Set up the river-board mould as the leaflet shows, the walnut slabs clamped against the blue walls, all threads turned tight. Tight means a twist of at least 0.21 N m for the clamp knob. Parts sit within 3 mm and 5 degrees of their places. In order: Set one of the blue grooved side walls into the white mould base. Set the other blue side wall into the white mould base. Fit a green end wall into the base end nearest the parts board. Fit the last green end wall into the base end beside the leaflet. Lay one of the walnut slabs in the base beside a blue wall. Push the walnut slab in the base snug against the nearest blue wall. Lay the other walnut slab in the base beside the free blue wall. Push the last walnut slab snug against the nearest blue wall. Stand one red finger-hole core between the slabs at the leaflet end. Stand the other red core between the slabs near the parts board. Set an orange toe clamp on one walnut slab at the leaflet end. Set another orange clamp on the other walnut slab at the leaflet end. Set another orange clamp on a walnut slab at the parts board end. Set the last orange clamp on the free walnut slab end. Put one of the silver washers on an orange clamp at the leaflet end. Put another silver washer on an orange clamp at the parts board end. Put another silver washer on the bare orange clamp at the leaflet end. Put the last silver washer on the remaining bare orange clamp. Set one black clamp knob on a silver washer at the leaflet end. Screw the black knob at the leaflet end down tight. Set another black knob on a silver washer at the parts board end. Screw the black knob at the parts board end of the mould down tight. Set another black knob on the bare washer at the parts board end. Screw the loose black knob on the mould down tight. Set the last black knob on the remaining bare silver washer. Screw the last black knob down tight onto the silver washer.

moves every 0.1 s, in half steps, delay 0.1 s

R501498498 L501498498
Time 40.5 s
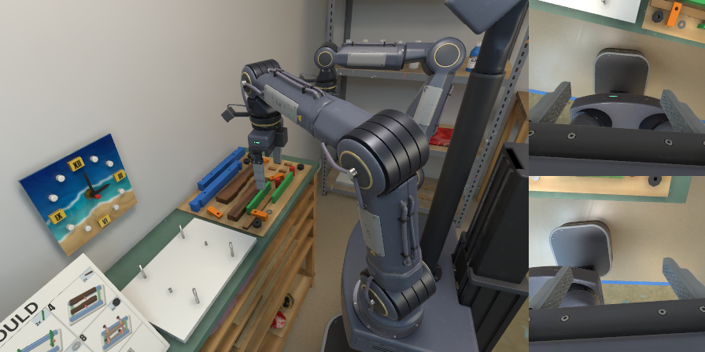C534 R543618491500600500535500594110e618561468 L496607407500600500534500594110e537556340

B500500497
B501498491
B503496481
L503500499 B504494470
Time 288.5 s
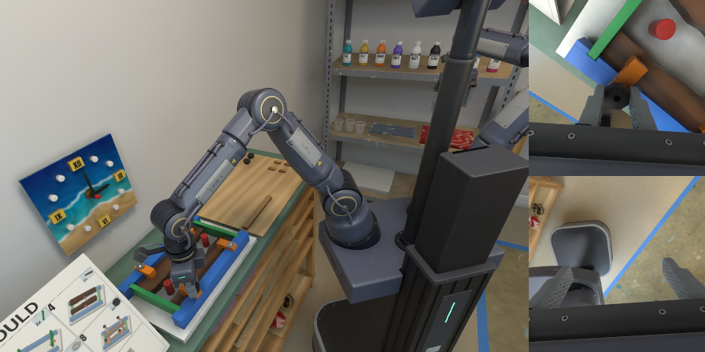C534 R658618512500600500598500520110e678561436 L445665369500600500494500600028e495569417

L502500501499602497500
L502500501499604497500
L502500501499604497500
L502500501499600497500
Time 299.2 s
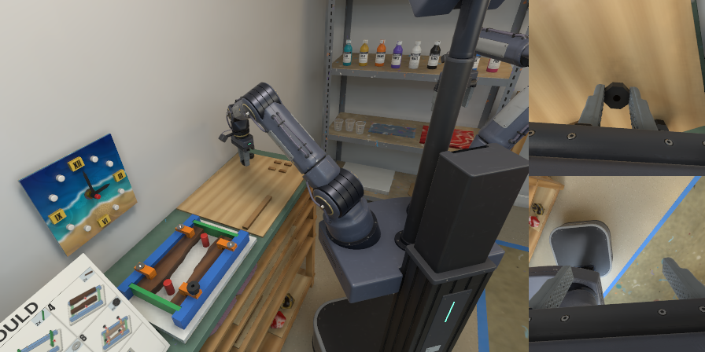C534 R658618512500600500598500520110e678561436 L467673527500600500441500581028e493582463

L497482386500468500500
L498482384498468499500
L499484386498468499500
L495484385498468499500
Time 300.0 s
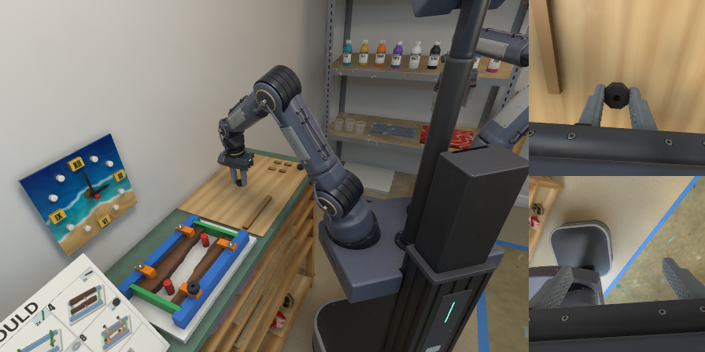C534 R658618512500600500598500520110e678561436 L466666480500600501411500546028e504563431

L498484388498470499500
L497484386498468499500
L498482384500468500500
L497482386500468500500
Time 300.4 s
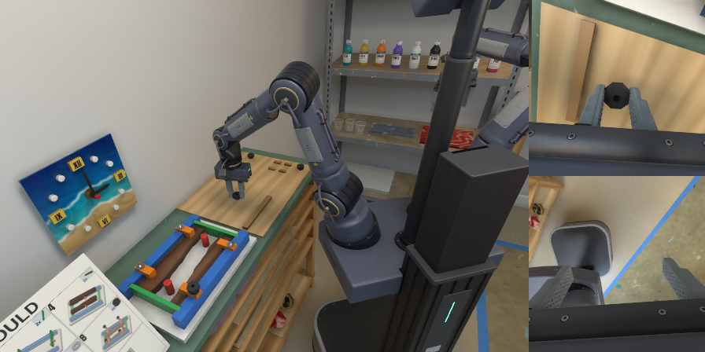C534 R658618512500600500598500520110e678561436 L465663456500600500403500525028e514558419

L497482386500468500500
L496484387498468499500
L496484387498468499500
L496484387498470499500
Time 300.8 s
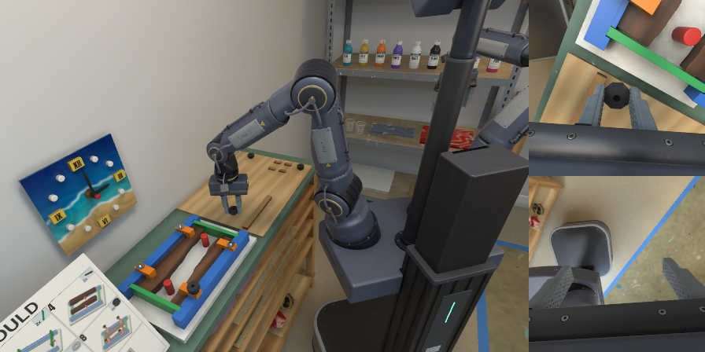C534 R658618512500600500598500520110e678561436 L465660433500600501400500502028e524556412

L496486392500470500500e522496504
L496492401500472500500
L497500421497478501500
L498508448497486501500
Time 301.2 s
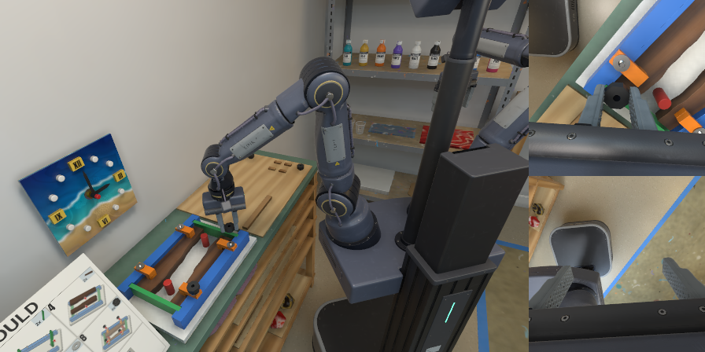C534 R658618512500600500598500520110e678561436 L464658412500600501402501481028e528555412

L499514473
L500510491500498500500
L499504497
hold
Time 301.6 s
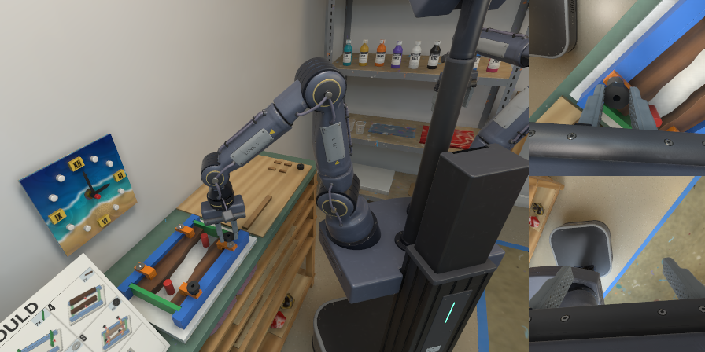C534 R658618512500600500598500520110e678561436 L464660406500600500403500477028e527555413

hold
hold
hold
L501500503
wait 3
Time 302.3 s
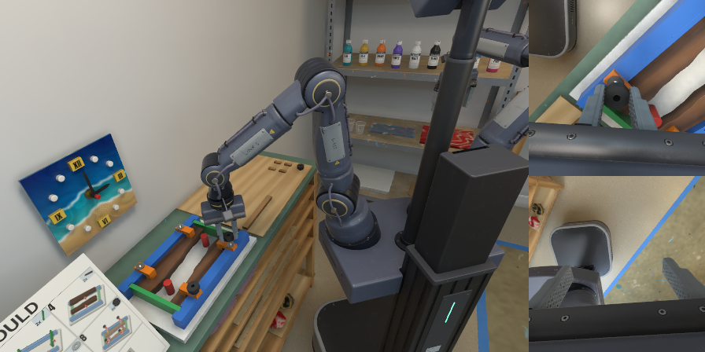C534 R658618512500600500598500520110e678561436 L464660407500600500403500476028e527555413

L501502498
L503506499
L505510498
L503512499
L501512498
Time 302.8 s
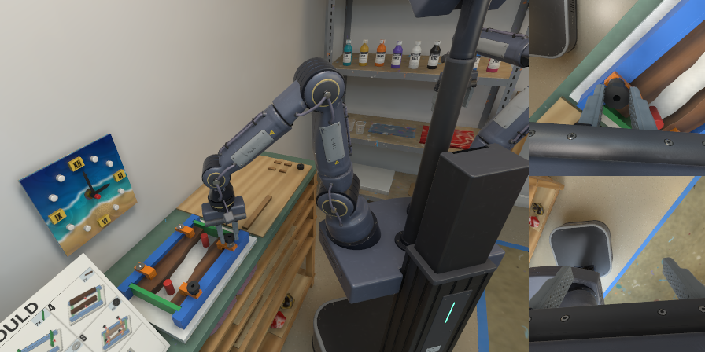C534 R658618512500600500598500520110e678561436 L464661407500600500403500477028e526555414

L500510500
hold
L500500500
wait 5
L502500501500544500500
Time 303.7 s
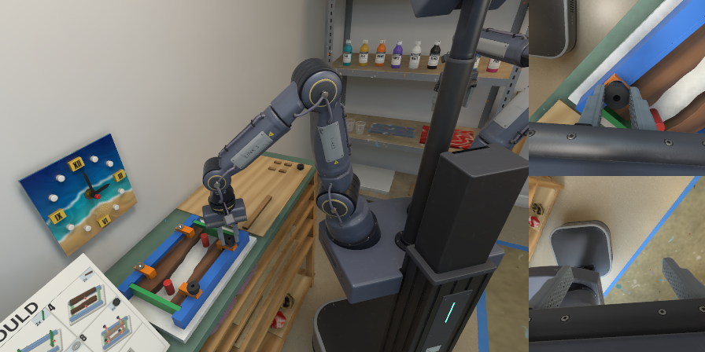C534 R658618512500600500598500520110e678561436 L464663406500600500403500477028e525556414

L502500501500588500500
L502500501500612500500
L502500501500612500500
L502500501500612500500
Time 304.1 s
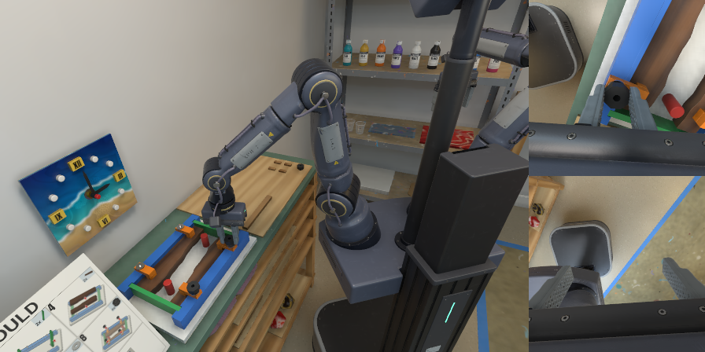C534 R658618512500600500598500520110e678561436 L464663406500600500403500525028e525556413

L502500501500612500500
L502500501500612500500
L503500499500612500500
L503500499500612500500
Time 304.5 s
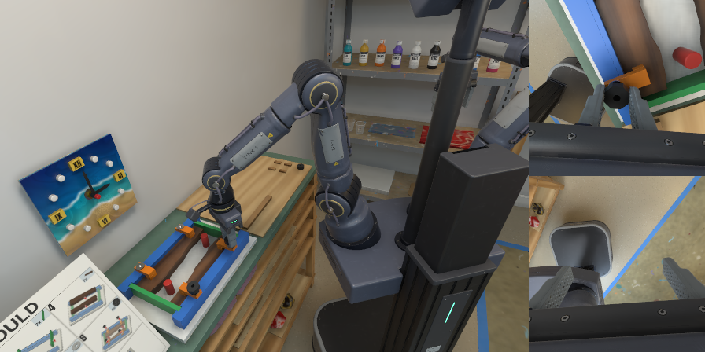C534 R658618512500600500598500520110e678561436 L464663407500600500451500587028e525556412

L503500499500610500500
L503500499500612500500
L503500499500614500500
L503500499500612500500
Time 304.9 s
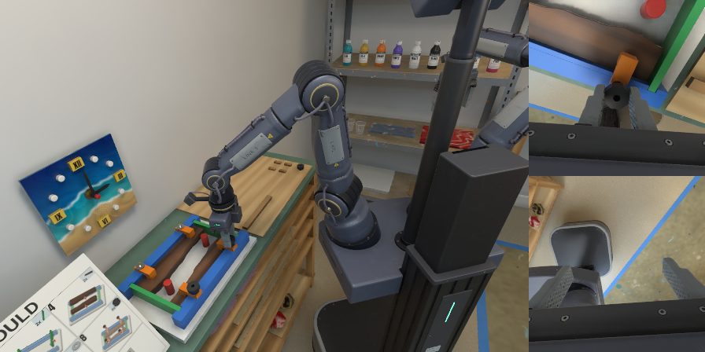C534 R658618512500600500598500520110e678561436 L464663407500600500529500596028e525556410

L503500499500612500500
L504500497501610498500
L504500497501612498500
L502500496500610500500
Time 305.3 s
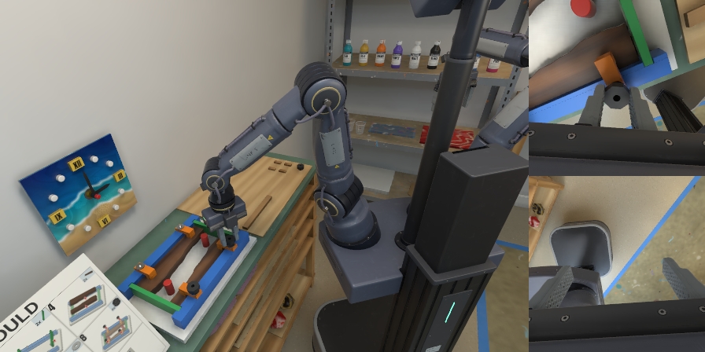C534 R658618512500600500598500520110e678561436 L464663407500600500589500546028e526556407

L502500496500612500500
L502500496500610500500
L501500498500612500500
L501500498500610500500
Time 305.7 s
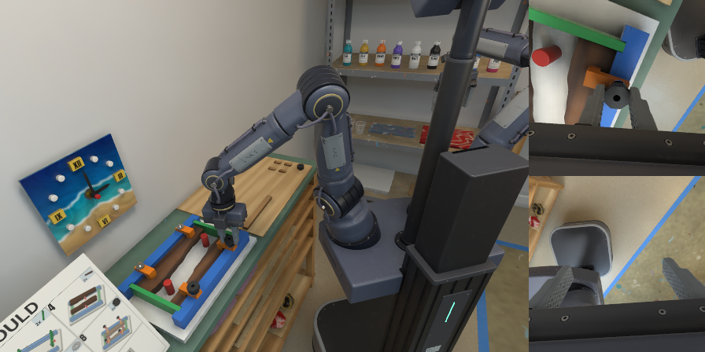C534 R658618512500600500598500520110e678561436 L464663407500600500595500468028e527557402

L501500498500612500500
L501500498500610500500
L501500498500610500500
L501498498500610500500e499546409
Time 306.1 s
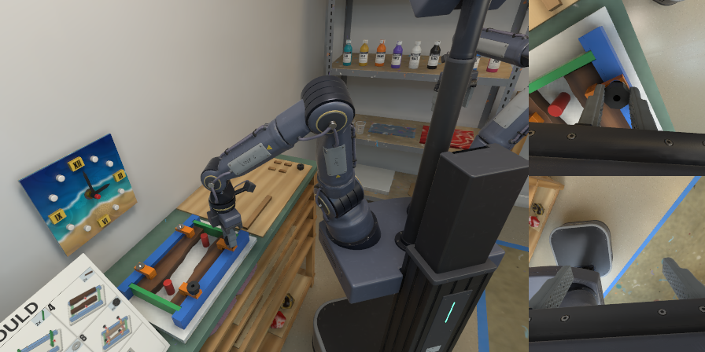C534 R658618512500600500598500520110e678561436 L464663407500600500543500410028e528561393

L501498498500604500500e493574379
L501500498500566500500e491560412
hold
hold
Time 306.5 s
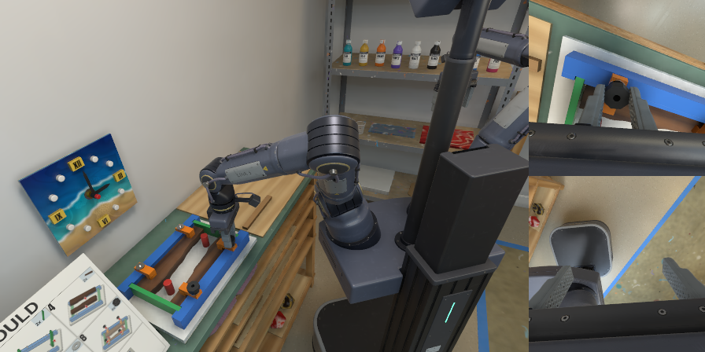C534 R658618512500600500598500520110e678561436 L464663407500600500477500403028e527572373

hold
L500500500500498500510
hold
hold
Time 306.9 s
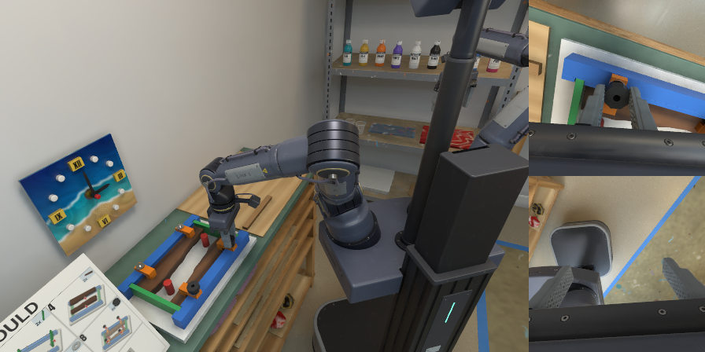C534 R658618512500600500598500520110e678561436 L464663407500600500475500403028e527572373

hold
L500498500500494500500e499504497
L500498500500456500500e499504497
L500498500500416500500
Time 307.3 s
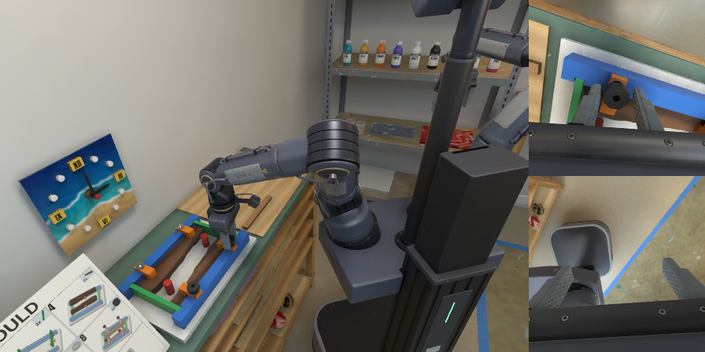C534 R658618512500600500598500520110e678561436 L464663406500600500477500403038e527572372

L500500500500394500500
L502500501500392500500e505452573
L502500501500390500500
L500498500500390500500
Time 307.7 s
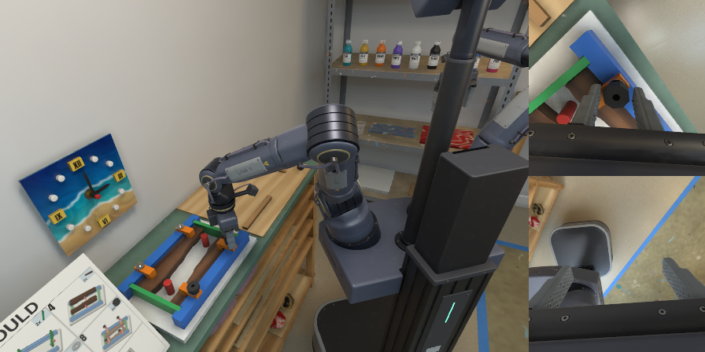C534 R658618512500600500598500520110e678561436 L464663406500600500542500409038e528566381

L500498500500392500500
L500500500500392500500
L500500500500390500500
L500500500501390498500
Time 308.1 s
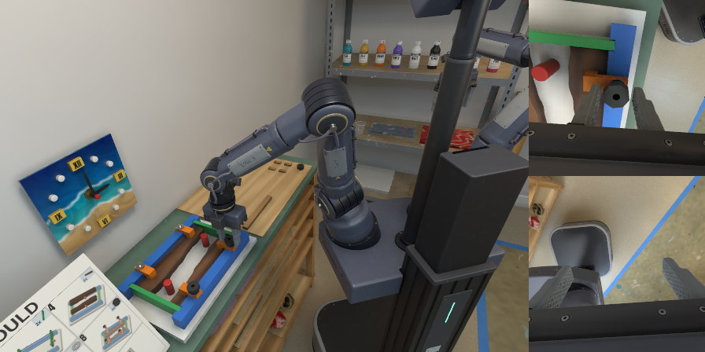C534 R658618512500600500598500520110e678561436 L464663406500600500594500466038e527560394

L500500500500392500500
L501500498500390500500
L503498499500390500500
L500498500500390500500
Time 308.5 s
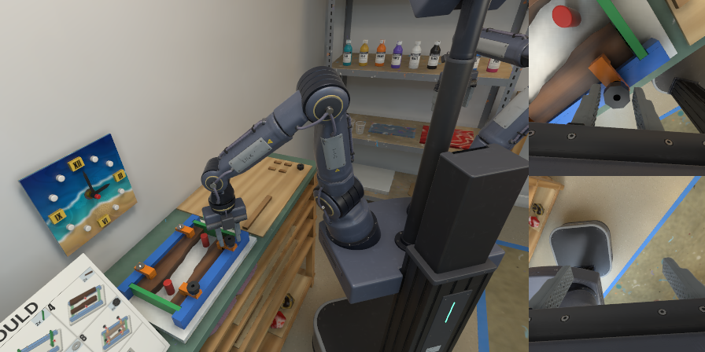C534 R658618512500600500598500520110e678561436 L464663406500600500591500542038e526557404

L500500500500392500500
L500500500500392500500
L502500501500390500500
L502498501500390500500
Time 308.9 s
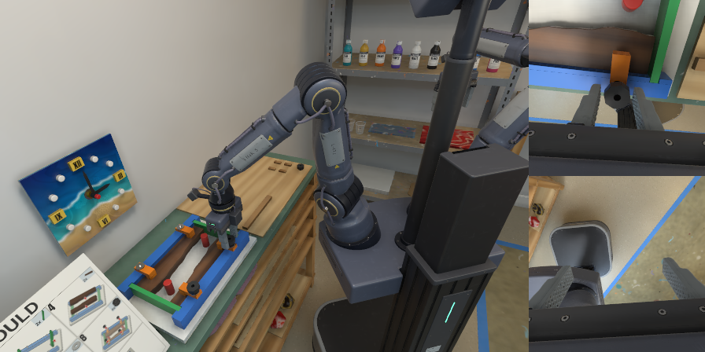C534 R658618512500600500598500520110e678561436 L464663407500600500534500594038e526556408

L501500498501390498500
L501500498500392500500
L500500500500392500500
L500498500500392500500
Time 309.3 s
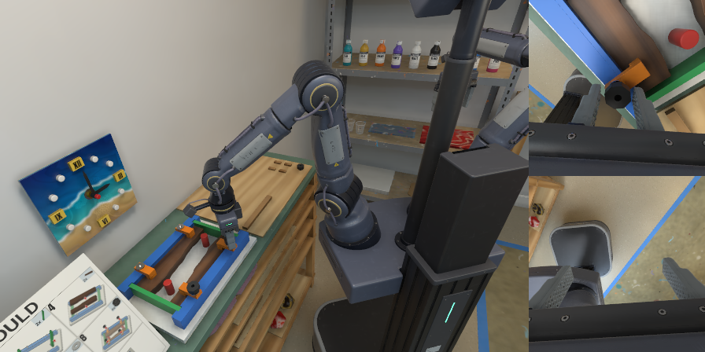C534 R658618512500600500598500520110e678561436 L464663406500600500457500590038e525556411

L500498500500388500500
L501500498500388500500
L501500498500392500500
L500500500500390500500
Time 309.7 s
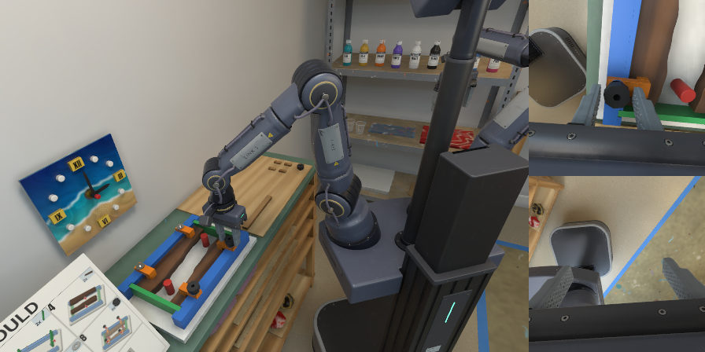C534 R658618512500600500598500520110e678561436 L464663407500600500406500534038e525556413

L500498500500390500500
L500498500500396500500
L501498498500434500500
L502500501500474500500
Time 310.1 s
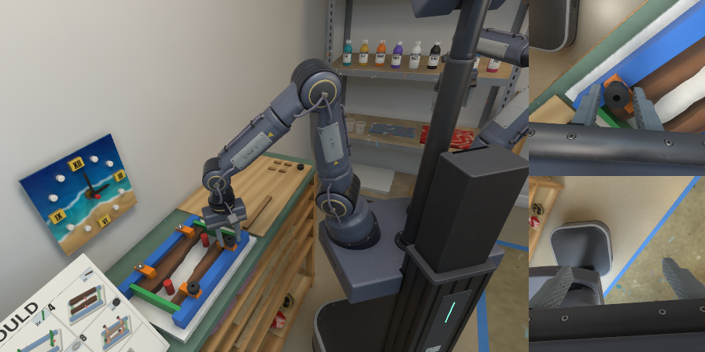C534 R658618512500600500598500520110e678561436 L464663406500600500409501459038e524556414

hold
hold
L501498498500502500461
hold
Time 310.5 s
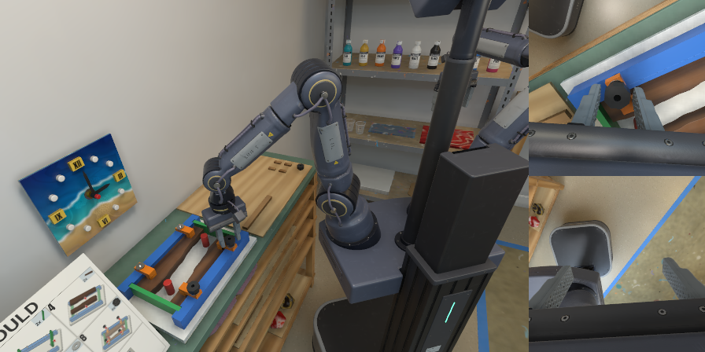C534 R658618512500600500598500520110e678561436 L464663407501600500414501449038e525556414

hold
L500500500
hold
hold
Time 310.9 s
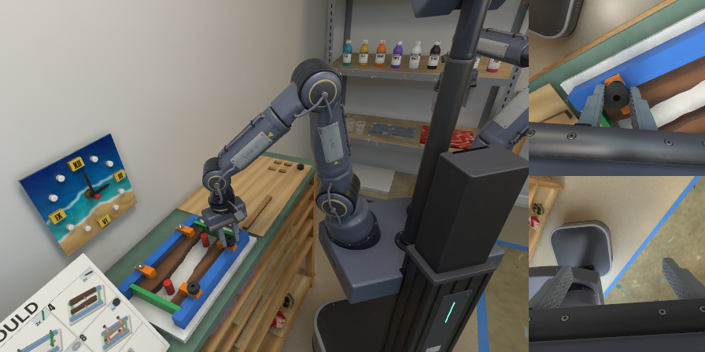C534 R658618512500600500598500520110e678561436 L464663406501600500414501449029e525556414

L500500500500506500500
L500500500500542500500
L500500500500584500500
L500500500500604500500
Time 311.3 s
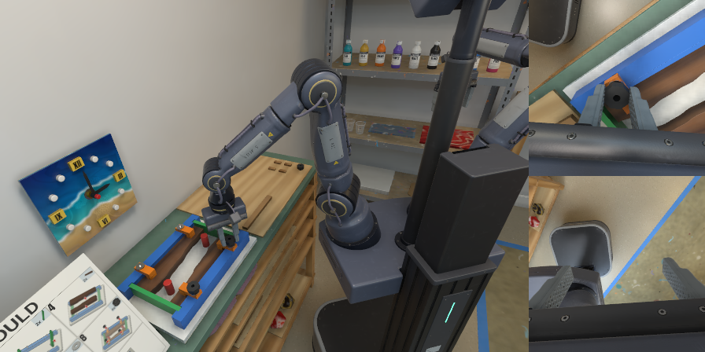C534 R658618512500600500598500520110e678561436 L464663406501600500406501467028e525556414

L502500501502608501500
L502500501502612501500
L502500501500610500500
L502500501500610500500
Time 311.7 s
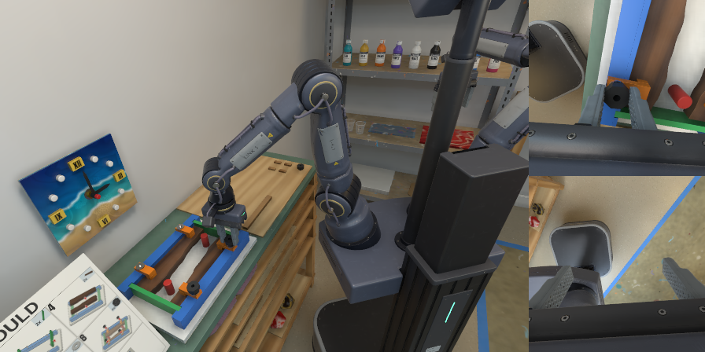C534 R658618512500600500598500520110e678561436 L464663406500600500410500543028e525556413

L502500501502610501500
L502500501502610501500
L503500499502610501500
L503500499503610499500
